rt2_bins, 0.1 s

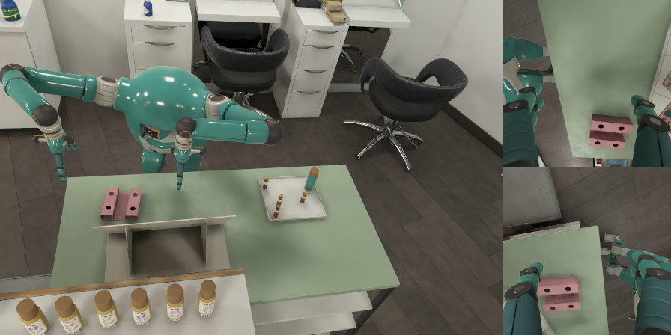R 423 -271 140, -8 7 -99, -98 -17 7, 126, tips 0 -75 145, 12 74 147, -12 74 147. L 371 131 131, -5 -10 -99, 98 16 -6, 126, tips 0 75 145, 12 -74 147, -12 -74 146. Base. Camera 1370 344 1265, -69 4 -73, -9 99 13

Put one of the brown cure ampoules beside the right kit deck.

0 128 124 130 128 128 128 0 128 128 128 128 128 128 128 128 128 127 133 129 128 128 128 0 128 128 128 128 128 128 128 128 128 128 128 128
